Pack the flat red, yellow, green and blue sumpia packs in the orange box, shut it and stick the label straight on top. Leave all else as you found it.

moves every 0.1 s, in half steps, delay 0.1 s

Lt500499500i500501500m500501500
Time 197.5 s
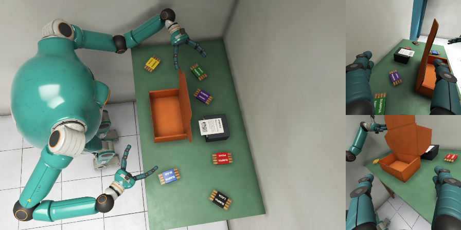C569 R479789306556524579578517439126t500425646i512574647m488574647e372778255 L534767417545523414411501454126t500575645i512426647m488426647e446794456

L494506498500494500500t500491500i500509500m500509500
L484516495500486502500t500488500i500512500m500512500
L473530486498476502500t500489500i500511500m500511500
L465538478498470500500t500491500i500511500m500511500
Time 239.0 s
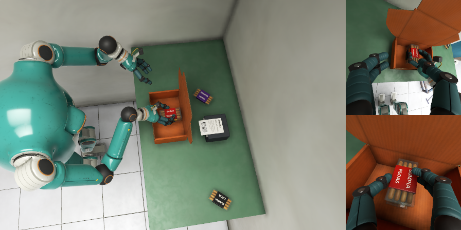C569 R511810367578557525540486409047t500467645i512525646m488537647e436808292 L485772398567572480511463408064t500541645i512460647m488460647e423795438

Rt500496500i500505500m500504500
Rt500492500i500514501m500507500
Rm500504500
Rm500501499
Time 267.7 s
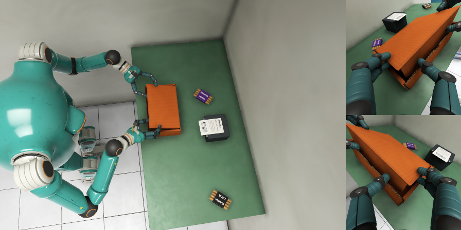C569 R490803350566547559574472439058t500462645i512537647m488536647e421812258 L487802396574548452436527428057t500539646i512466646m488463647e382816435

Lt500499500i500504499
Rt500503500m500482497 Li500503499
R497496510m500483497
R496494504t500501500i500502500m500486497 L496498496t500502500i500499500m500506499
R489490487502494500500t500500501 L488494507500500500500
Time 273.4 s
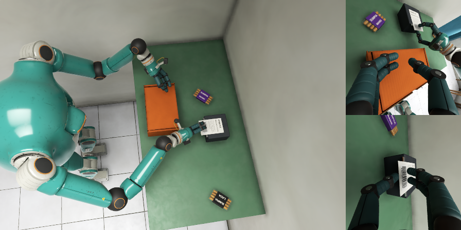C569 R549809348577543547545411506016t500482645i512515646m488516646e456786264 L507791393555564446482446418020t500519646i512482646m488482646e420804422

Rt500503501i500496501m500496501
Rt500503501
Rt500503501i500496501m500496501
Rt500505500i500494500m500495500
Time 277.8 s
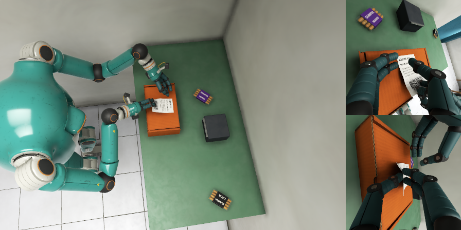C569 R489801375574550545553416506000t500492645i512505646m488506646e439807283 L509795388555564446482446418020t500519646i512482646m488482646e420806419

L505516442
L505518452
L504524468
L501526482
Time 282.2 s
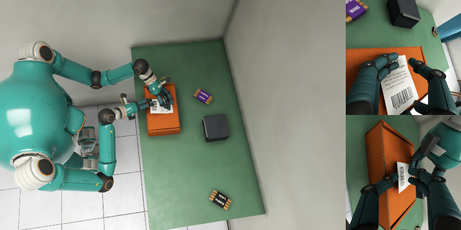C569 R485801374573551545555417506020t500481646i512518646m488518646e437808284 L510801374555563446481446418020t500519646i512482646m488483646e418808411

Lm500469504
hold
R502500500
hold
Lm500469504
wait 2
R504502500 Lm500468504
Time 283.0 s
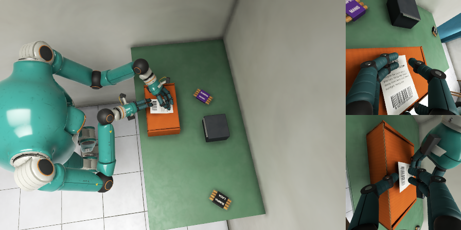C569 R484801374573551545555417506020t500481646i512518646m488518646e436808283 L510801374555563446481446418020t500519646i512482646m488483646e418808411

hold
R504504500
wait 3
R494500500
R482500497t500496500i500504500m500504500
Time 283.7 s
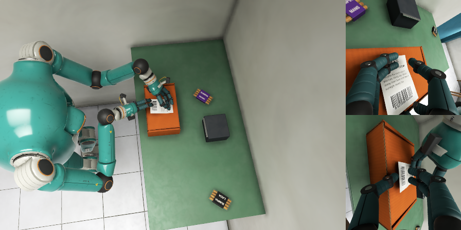C569 R484801374573551545555417506020t500481646i512518646m488518646e436809283 L510801374555563446481446418020t500519646i512482646m488483647e418808411

R465498490t500495500i500505500m500505500
R451494481t500496500i500504500m500504500e485510489 L502520504m500467503
R448484463t500490500i500510500m500510500 L500502500
R455474445t500489500i500512500m500512500 L492484496
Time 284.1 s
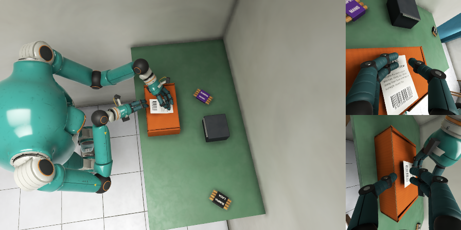C569 R475800370573551545555416506028t500477646i512522647m488522646e433811281 L510801373555563446481446418021t500519646i512482646m488481647e419808411

R475454442i500510500m500510500 L468486496500498502500m500472502
R493438453e508494498 L448496495m500483501
R495446478500498498500e437532556 L458508498m500494501
R503472482500500500500e349564609 L482516499m500501500
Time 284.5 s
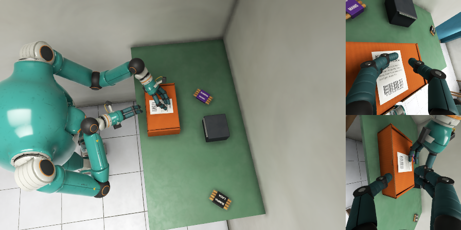C569 R470788360573551546554416506049t500466646i512532647m488532647e427814283 L503797372556563446482446418032t500519646i512482646m488458650e415810410

R507492482e341548613 L492522500m500507500
R507498486498504500500e382516591 L494524498m500509500
R504500492e435502552 L496524498m500509500
Re477500517 L496524498m500508499
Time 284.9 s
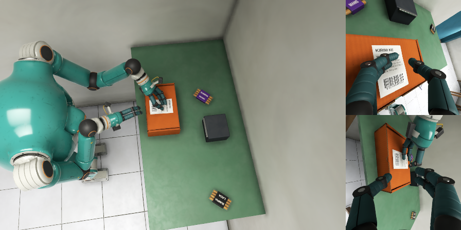C569 R471786357573551546555417506050t500466646i512533647m488533646e404820300 L502799372556563447482447417027t500519646i512482646m488469649e414811410

L496524496m500505499
L496522496m500502499
Lm500500501
L498514498
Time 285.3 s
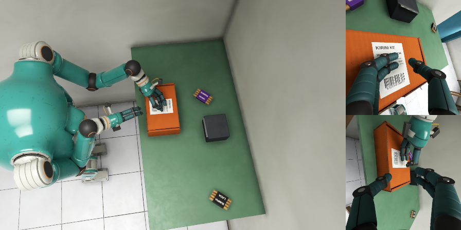C569 R471786357573551545555416506050t500466646i512533647m488533646e401820302 L501801372556564447482446417019t500519646i512482646m488484646e412812410

Lm500496502
Lm500494502
Lm500492502
Lm500492503
L498504498m500491503
L498492500498500504500m500490503
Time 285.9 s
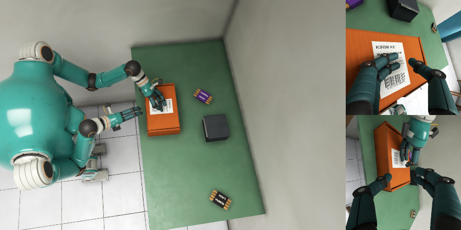C569 R471786357573551545555416506050t500466646i512533647m488533646e401820302 L501802372556564446482446418018t500519646i512482646m488486645e412812410

L486484499498498504500
L458486496m500493502
L444502495m500502499
L462524496m500505498
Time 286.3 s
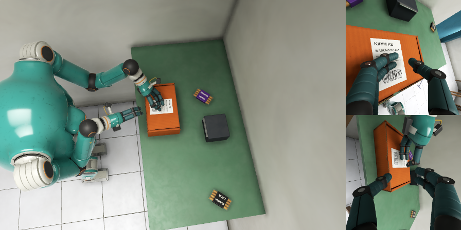C569 R471786357573551545555416506050t500466646i512533647m488533646e401820302 L497799371555564446484445418023t500519646i512482646m488477648e411813409

L484532499500500502500
L496522500
L500504500
L500478500m500494502
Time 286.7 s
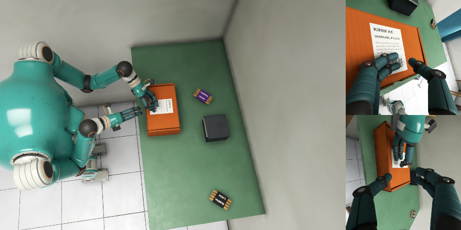C569 R471786357573551545555416506050t500466646i512533647m488533646e401820302 L492802371555564447484445418018t500519646i512482646m488487645e405816409

L495450512t500506499i500494500m500486502
L484436537t500515500i500485500m500482501
L473438559i500486500m500486500e523478559
L468436568e518470599
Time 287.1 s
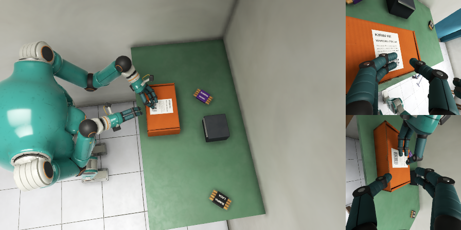C569 R471786357573551545555416506050t500466646i512533647m488533646e401820302 L489792376555564446484445418038t500528646i512474647m488472647e411812415

L468436566e513460613
L475448553m500499500e506460601
L482462535e500466574
L491482518e498484538
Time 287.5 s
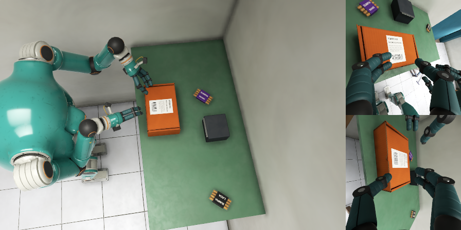C569 R471786357573551545555416506050t500466646i512533647m488533646e401820302 L483780389555565447484445418049t500534646i512467646m488467646e413805433

hold
hold
hold
hold
hold
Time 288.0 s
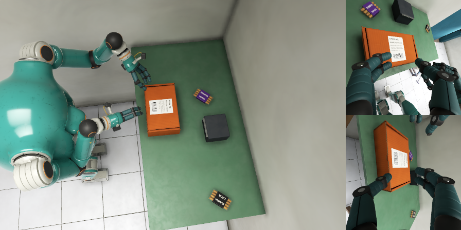C569 R471786357573551545555416506050t500466646i512533647m488533646e401820302 L482778391554565446484445418050t500534646i512467646m488467646e413803438

hold
L502502498
hold
L500502500
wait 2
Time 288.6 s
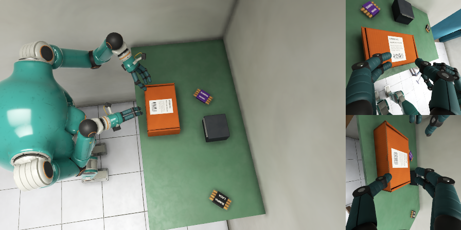C569 R471786357573551545555416506050t500466646i512533647m488533646e401820302 L482778391554565446484445418050t500534646i512467646m488467646e413803438

hold
hold
hold
hold
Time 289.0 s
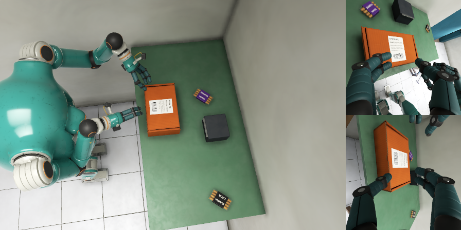C569 R471786357573551545555416506050t500466646i512533647m488533646e401820302 L482778391554565446484445418050t500534646i512467646m488467646e413803438

hold
hold
hold
hold
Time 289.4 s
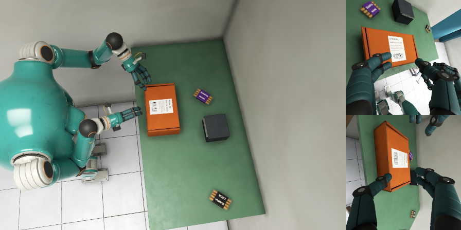C569 R471786357573551545555416506050t500466646i512533647m488533646e401820302 L482778391554565446484445418050t500534646i512467646m488467646e413803438

done
